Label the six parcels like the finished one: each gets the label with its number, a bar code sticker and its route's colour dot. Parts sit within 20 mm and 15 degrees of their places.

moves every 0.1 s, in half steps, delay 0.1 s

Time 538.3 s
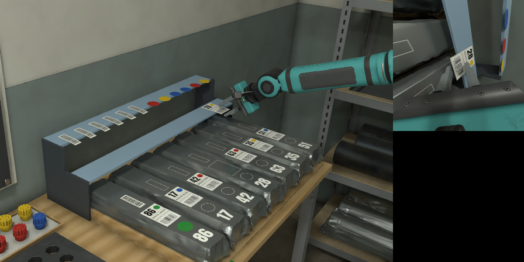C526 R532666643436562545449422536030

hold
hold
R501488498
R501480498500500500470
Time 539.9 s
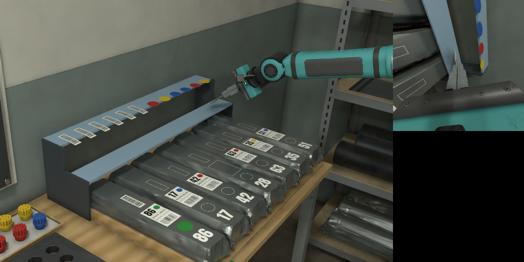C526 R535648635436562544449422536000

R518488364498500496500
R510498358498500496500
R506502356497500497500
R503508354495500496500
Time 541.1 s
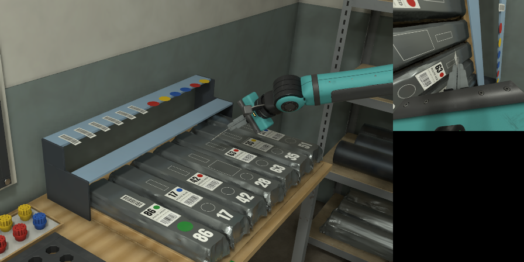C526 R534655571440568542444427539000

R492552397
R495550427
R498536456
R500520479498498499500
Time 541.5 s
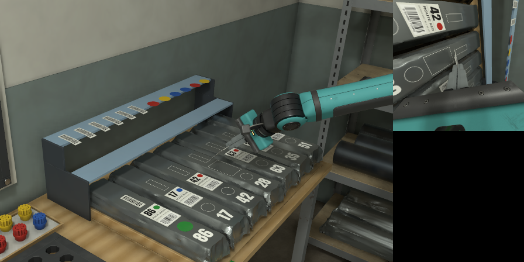C526 R533662559441569542444428540000

hold
hold
hold
hold
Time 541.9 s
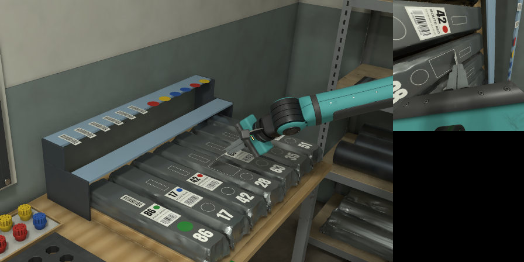C526 R533663559441569541443428540000

R512514495492500488500
R519532490484500478500
R525550487478500470500
R522558487478500467500
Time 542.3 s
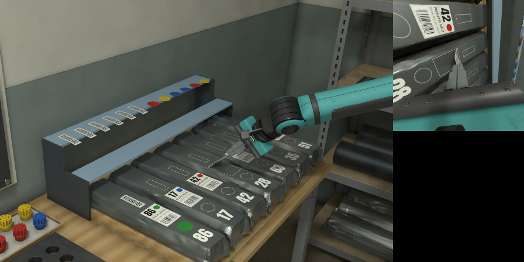C526 R535667558447576537438435544000

R516552490479500469500
R511538494480500472500
R504522498480500472500
R499510502478500467514
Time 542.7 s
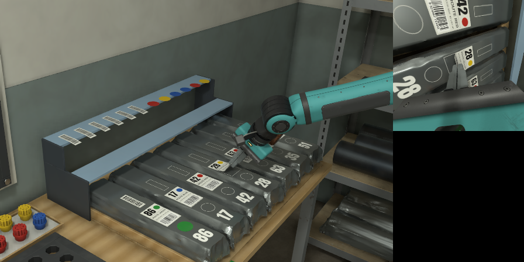C526 R536674557460587528429451550000

R499504502473500464500
R500506500472500459524
R501508498470500458500
R503512500469498457508
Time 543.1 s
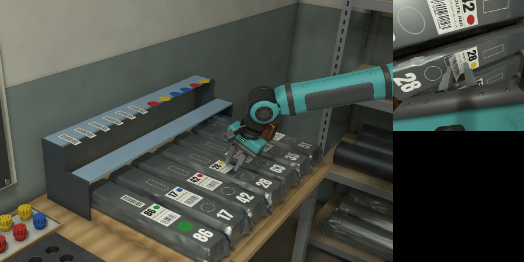C526 R536675557478596516421473555024

R505514497469500457500
R510518495470500458500
R510514495478500467500
R505510497487500481514
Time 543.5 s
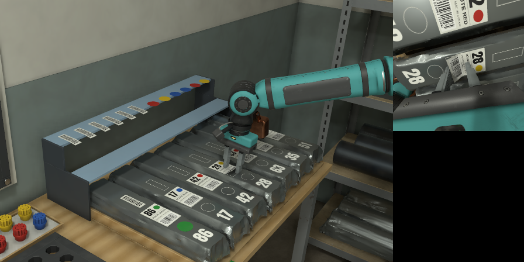C526 R537678556501600500418501557041

R504504498
hold
R503506500498500499500
hold
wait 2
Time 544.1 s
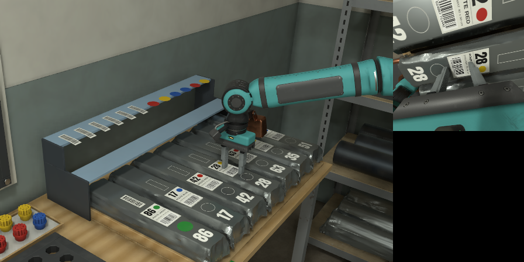C526 R537678556502600498418503557046

R485482492505500507500
R465456485511500515500
R431434472517500523500
R405420460519500527484
R382422453520500528500
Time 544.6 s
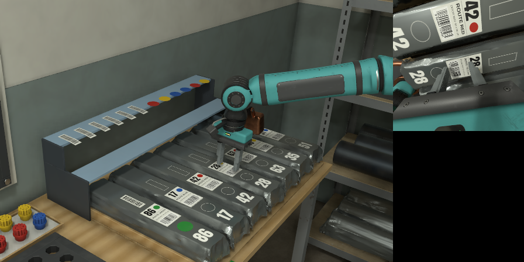C526 R529670553494600505418492557039

R367428448518500529500
R360436447518500529500
R357440447519500530500
R355446450519500530500
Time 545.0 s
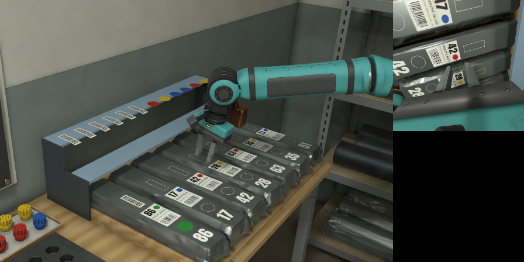C526 R506660544478596516421473555030

R354450452519500530500
R351452455519500530500
R350456456519500530500
R347460459519500530500
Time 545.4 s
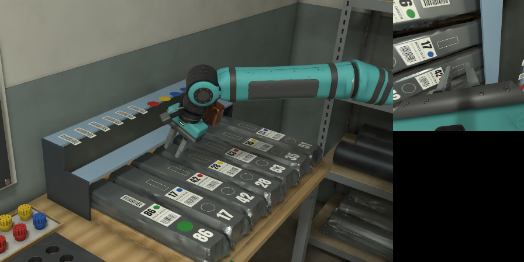C526 R483653537465590525426457551030

R347462462519500530500
R346468467519500530500
R344470472519500530500
R341476478519500530500
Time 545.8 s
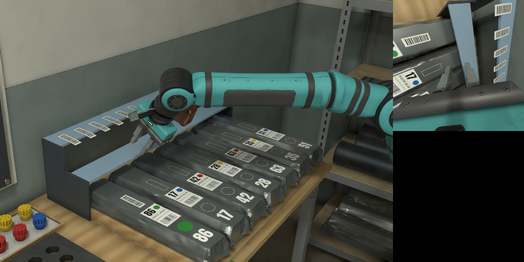C526 R460648532452581534433442547030

R339482487521500531500
R340490501521500531500
R344498515519500530500
R370504524517500526500
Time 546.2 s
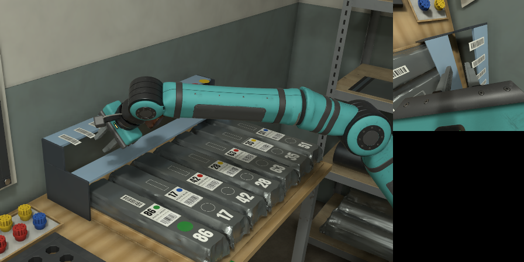C526 R438647531443571541442430541030

R400508529514500523500
R441506525
R471500518506500511500
hold
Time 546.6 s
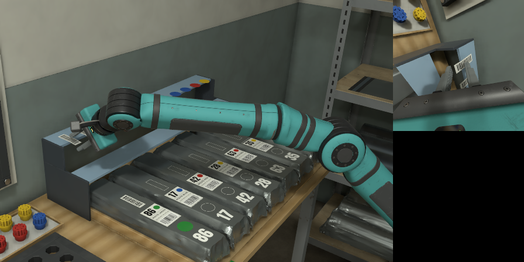C526 R425649534436563545449422536030

hold
hold
hold
hold
hold
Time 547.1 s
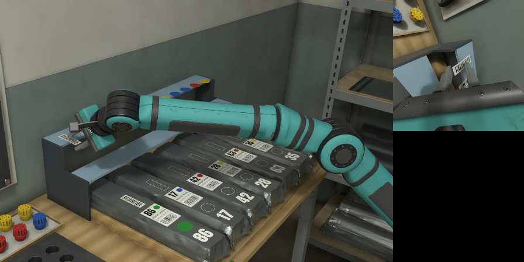C526 R425649535436562545450421536030

R503496503
R505496504
hold
hold
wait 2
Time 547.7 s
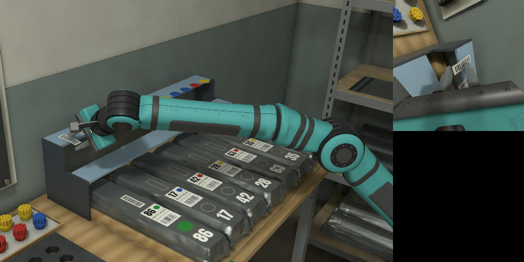C526 R425649535436562545450421536030

R504488501
R506480500500500500470
R506478500
hold
hold
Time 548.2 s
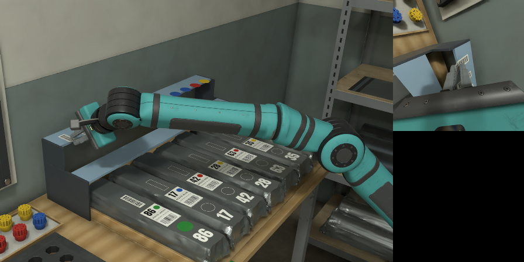C526 R425646535436562545449421536000

R502492501
R500478503
R499458504
R499440504
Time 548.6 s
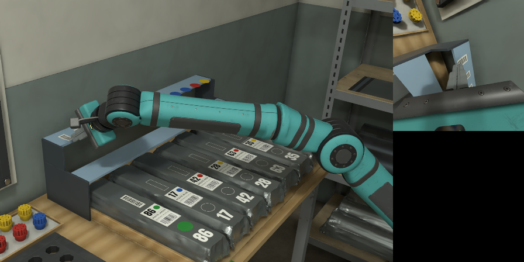C526 R425643535436562545449421536000

R503434503
R532442494498500499500
R567460481
R605480477497498497500
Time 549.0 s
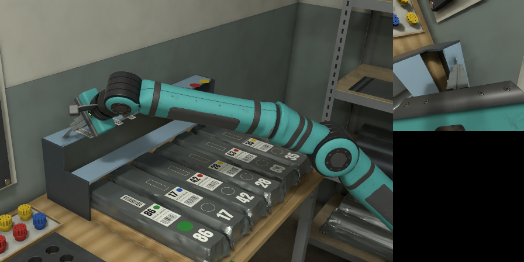C526 R429636534436562545449422536000

R628502479497498497500
R637526486497500495500
R638544491495500493500
R637554495495500493500
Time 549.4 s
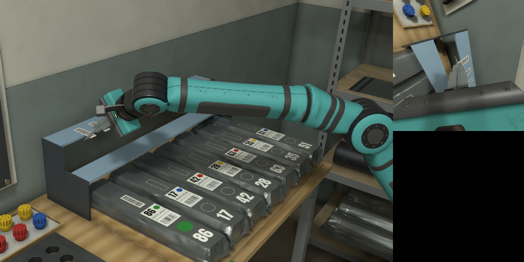C526 R449639531437564544447423537000

R635560498495500493500
R632566501495500493500
R626574504
R619582506495500493500
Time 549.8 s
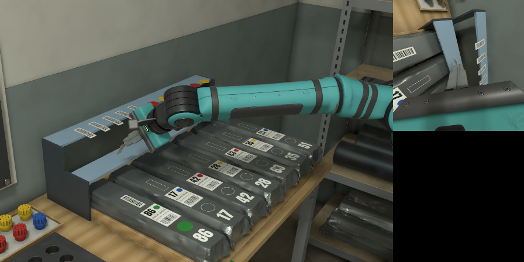C526 R468650531439567543446425538000

R610588505
R585584506497500495500
R560572504497500495500
R534548503
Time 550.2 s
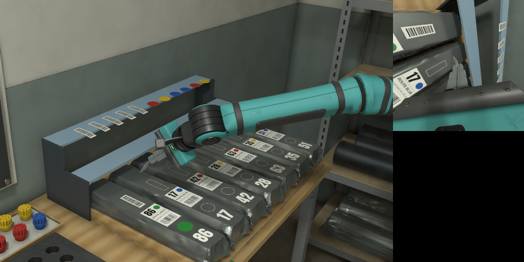C526 R481662532440569541444427539000

hold
hold
hold
hold
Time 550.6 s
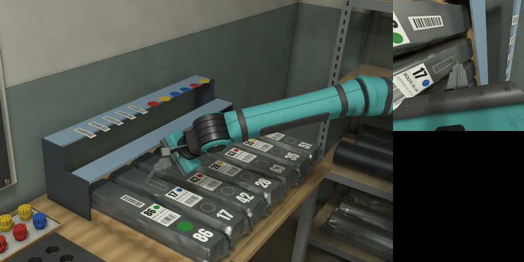C526 R482665532441569541443428540000

R512512495492500488500
R520528489484500478500
R527546484478500470500
R526554483478500467500
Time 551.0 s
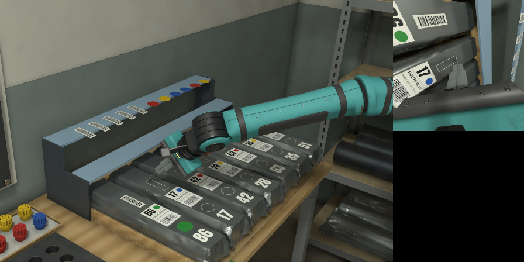C526 R484669531448578536436437545000

R519550487478500470500
R512538492480498472500
R506520500478500470500
R500506503478500467514
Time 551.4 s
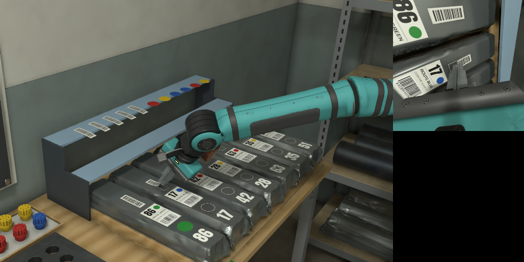C526 R486675529461588527428453551000

R499502504475500462500
R500500503472500459521
R503504500470498458500
R504506498469498457505
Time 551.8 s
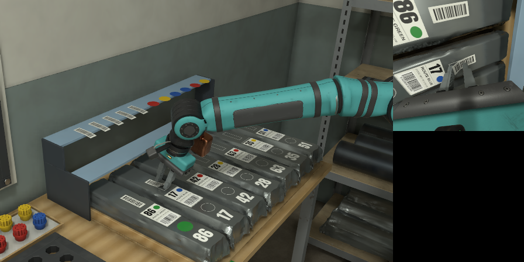C526 R486676530478596516421473555021

R505510497469498457500
R510512495470500458500
R508510497477500469500
R507506498486500483514
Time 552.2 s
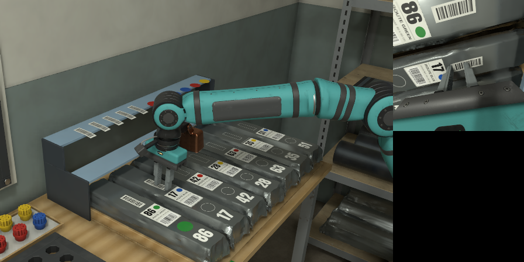C526 R486678529501600500418501557035

R504502498494500492500
hold
hold
hold
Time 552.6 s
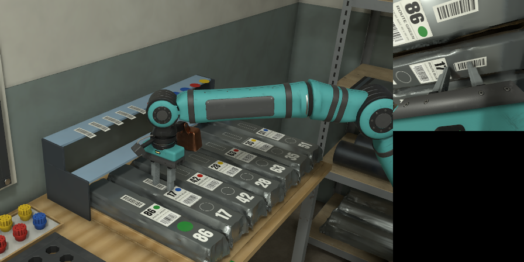C526 R487678529503600498418503557040

hold
R495478503508500512500
R482450505517500526500
R458418511525500538500
R433398516528500543490
